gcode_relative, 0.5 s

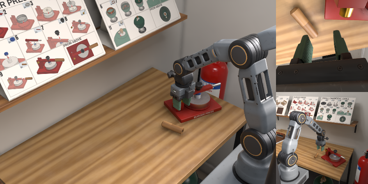R 458 -74 116, 0 0 -100, -16 -99 0, 45. Base. Camera -263 987 1068, 55 -60 -57, -74 -68 0

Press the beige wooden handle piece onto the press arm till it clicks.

G91 G1 X-11.2 Y43.3 Z-47.9 A-0.2 B-0.2 C16.6 S49.0
